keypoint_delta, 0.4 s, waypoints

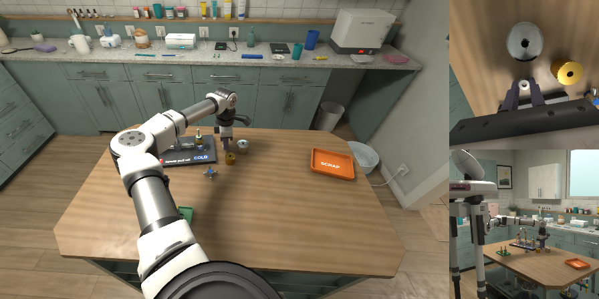R 4 584 600, 1 100 1, 8 1 -100, 22. Base. Head -4 46. Camera 1460, 0 72 70, 100 0 0

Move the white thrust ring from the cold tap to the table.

R500512500499500514501500486 B500500500
